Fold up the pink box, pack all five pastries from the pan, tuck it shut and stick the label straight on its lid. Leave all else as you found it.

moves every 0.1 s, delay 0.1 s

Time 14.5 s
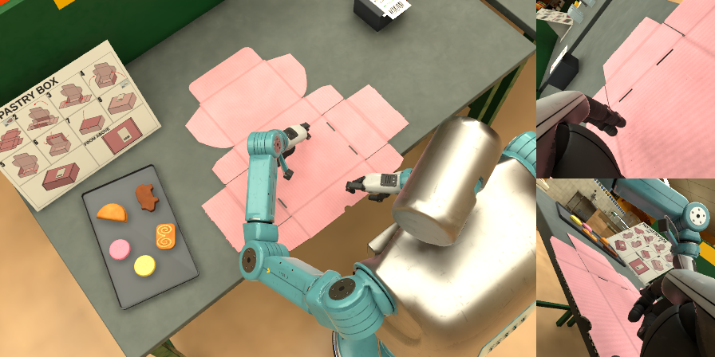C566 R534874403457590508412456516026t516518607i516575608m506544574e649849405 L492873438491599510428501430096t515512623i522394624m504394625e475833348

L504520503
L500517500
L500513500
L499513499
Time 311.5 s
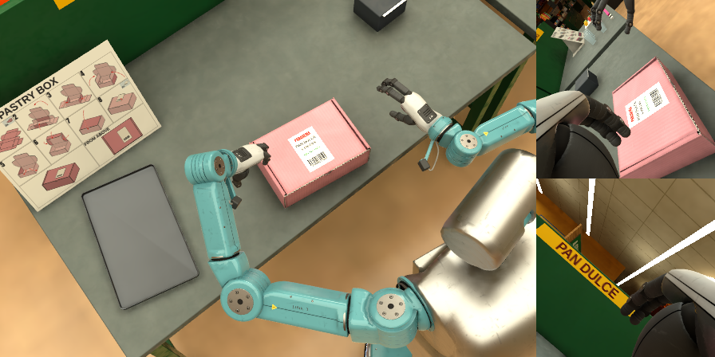C566 R552828447445557560462418543069t515505625i521589625m504589626e655829437 L466828401496600508430502429070t515496625i521411625m504411626e466813323

hold
hold
hold
hold
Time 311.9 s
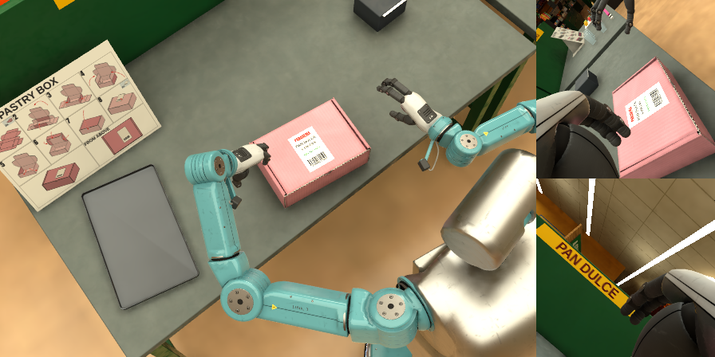C566 R552828447445557560462418543070t515505625i521589625m504589626e655829437 L466828401496600508430502429070t515496625i521411625m504411626e466813323

hold
hold
hold
hold
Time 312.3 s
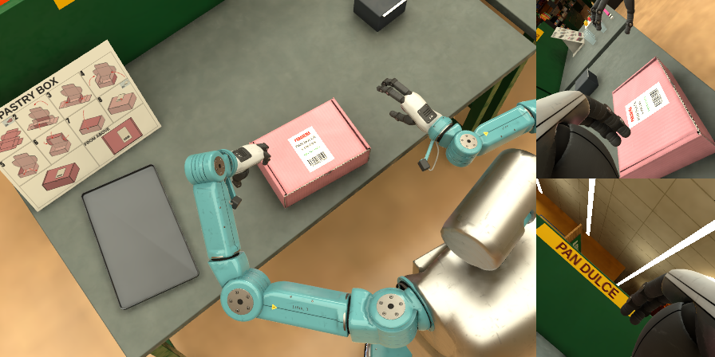C566 R552828447445557560462418543070t515505625i521589625m504589626e655829437 L466828401496600508430502429070t515496625i521411625m504411626e466813323

done
